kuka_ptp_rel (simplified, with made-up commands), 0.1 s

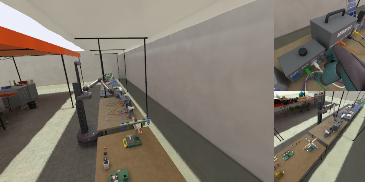R joints -28 70 -54 95 129 24 -31, 684 -103 112, 45 30 -84, 49 -87 -5, 15, tips 15 26 125, 15 69 126, 6 44 74, -10 41 66, -21 39 59. Torso joints 751. Base. Camera 386 -2406 882, 28 92 -27, 95 -31 -5

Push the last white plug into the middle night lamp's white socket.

PTP_REL {A1 0.49, A2 0.24, A3 -0.75, A4 0.45, A5 0.20, A6 4.26, A7 -3.23}
GRIP(14.6)
